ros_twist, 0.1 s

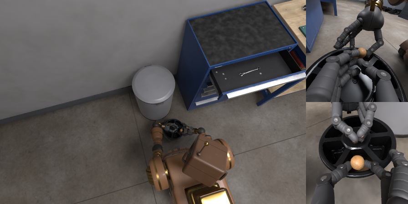R 393 -142 146, 35 65 -67, 87 -49 -1, 22, tips 0 -19 144, 23 78 145, 0 20 147, -23 87 141. L 431 -85 167, -31 -88 -36, -95 31 7, 0, tips 0 8 145, 23 -3 146, 0 -7 147, -23 3 142. Camera 101 205 1975, 36 -7 -93, -27 -96 -3

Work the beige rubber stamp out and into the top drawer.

right_twist: {linear: {x: -0.007, y: -0.028, z: 0.010}, angular: {x: 0.00, y: 0.00, z: 0.00}}
right_gripper: {position: 0.007}
right_thumb: {thumb_x: 0.000, thumb_y: 0.000, thumb_z: 0.000}
right_index: {index_x: 0.000, index_y: 0.000, index_z: 0.000}
right_middle: {middle_x: 0.000, middle_y: 0.000, middle_z: 0.000}
right_ring: {ring_x: 0.000, ring_y: 0.000, ring_z: 0.000}
left_twist: {linear: {x: -0.001, y: 0.004, z: -0.007}, angular: {x: 0.00, y: 0.00, z: 0.00}}
left_gripper: {position: 0.000}
left_thumb: {thumb_x: 0.000, thumb_y: 0.000, thumb_z: 0.000}
left_index: {index_x: 0.000, index_y: 0.000, index_z: 0.000}
left_middle: {middle_x: 0.000, middle_y: 0.000, middle_z: 0.000}
left_ring: {ring_x: 0.000, ring_y: 0.000, ring_z: 0.000}
